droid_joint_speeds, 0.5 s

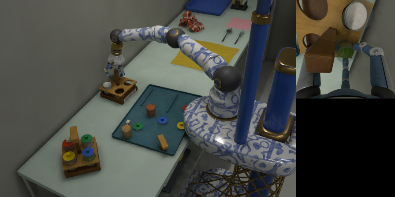R joints -149 -78 -114 48 -62 72 30, 719 -84 909, 14 7 -99, 95 -30 11, 43, tips 0 -30 145, 25 14 145, -26 15 145. Torso joints 576. Base. Camera -220 1063 1927, 42 -65 -63, -87 -49 -7

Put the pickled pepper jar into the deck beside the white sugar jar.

[0.00, -0.01, 0.00, 0.00, 0.00, -0.01, 0.00, 0.71, 0.000, -0.044, 0.019, 0.055, 0.030, 0.028, -0.057, 0.031, 0.030, 0.000, 0.000, 0.000, 0.000]
